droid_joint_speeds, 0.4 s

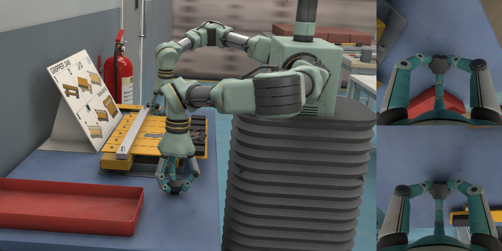R joints 102 48 -112 108 -113 90 -114, 475 -256 29, 0 0 -100, 83 -56 0, 34, tips 0 -23 146, 22 13 146, -23 13 147. L joints 109 72 -119 121 117 -93 61, 386 376 26, 0 0 -100, -97 25 0, 34, tips 0 26 145, 22 -12 145, -21 -11 145. Torso joints 288. Base. Camera 329 1415 516, 3 -95 -30, -100 -5 5

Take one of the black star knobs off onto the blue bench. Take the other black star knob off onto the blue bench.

[0.00, 0.00, 0.00, 0.00, 0.00, 0.00, 0.00, 0.71, 0.000, -0.033, 0.009, 0.038, 0.020, 0.012, -0.039, 0.021, 0.013, -0.01, 0.00, 0.00, 0.00, -0.01, 0.01, 0.00, 0.70, 0.000, 0.047, 0.015, 0.047, -0.032, 0.021, -0.046, -0.029, 0.020, 0.000, 0.000, 0.000, 0.000]
